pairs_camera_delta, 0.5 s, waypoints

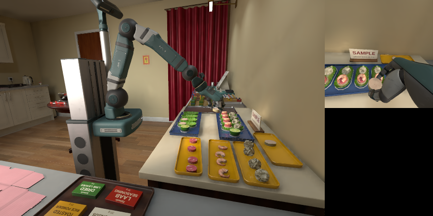R 283 3 833, 29 74 61, 71 26 -65, 20, tips 16 21 124, 15 70 125, 6 43 69. Base. Camera 314, -4 -97 -23

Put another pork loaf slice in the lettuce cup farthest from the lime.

position x=-75 y=-12 z=+179 rotation rx=+2.3 ry=-17.3 rz=+0.6 grip=-15 thumb thumb_x=+0 thumb_y=+3 thumb_z=+0 index index_x=+1 index_y=-2 index_z=+0 middle middle_x=+0 middle_y=+0 middle_z=+1 | base forward=+0 left=+0 turn_left=+0.0
